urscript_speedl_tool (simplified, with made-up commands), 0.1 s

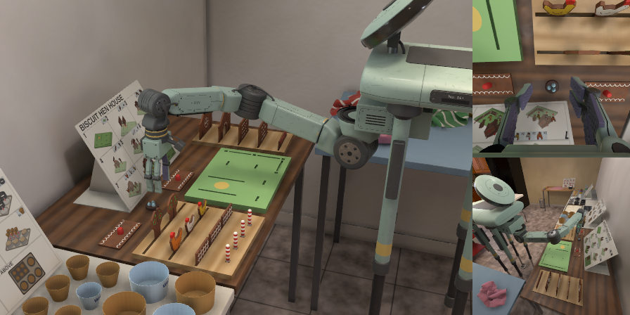R -219 826 1492, 1 100 0, -33 0 -94, 67. Base. Camera 926, 0 45 89, 100 -1 0

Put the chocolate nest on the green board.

speedl(in_tool([-0.064, 0.004, 0.134, 0.00, 0.00, 0.00]), a=5)
rq_move(136)
set_base([0.000, 0.000, 0.00])
